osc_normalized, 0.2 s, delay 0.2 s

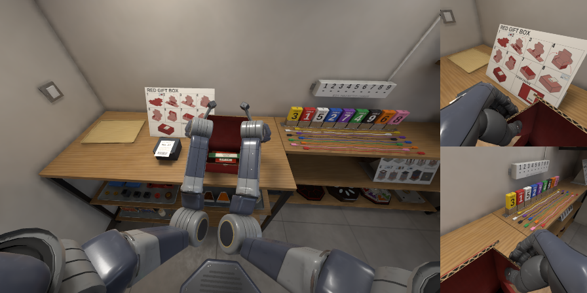R 656 -116 1005, 51 26 -82, 46 -89 1, 0, tips 16 38 123, 21 52 124, 4 50 125, -12 53 120, -28 49 109. L 659 131 1005, 51 -27 -82, -48 -88 0, 0, tips 16 -39 123, 21 -52 125, 4 -52 124, -12 -53 121, -28 -50 110. Base. Head 4 46. Camera 115 6 1474, 69 5 -72, 7 -100 0

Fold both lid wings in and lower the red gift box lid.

[-0.108, 0.005, -0.062, -0.010, -0.196, 0.002, 1.00, -0.006, 0.000, 0.000, 0.001, 0.014, 0.003, 0.000, 0.000, 0.000, 0.000, 0.000, 0.000, 0.000, 0.000, 0.000, -0.109, -0.002, -0.065, 0.004, -0.182, 0.009, 1.00, 0.000, 0.000, 0.000, 0.001, -0.012, 0.008, 0.000, 0.000, 0.000, 0.000, 0.000, 0.000, 0.000, 0.000, 0.000, 0.000, 0.000, 0.000, 0.000, 0.000]
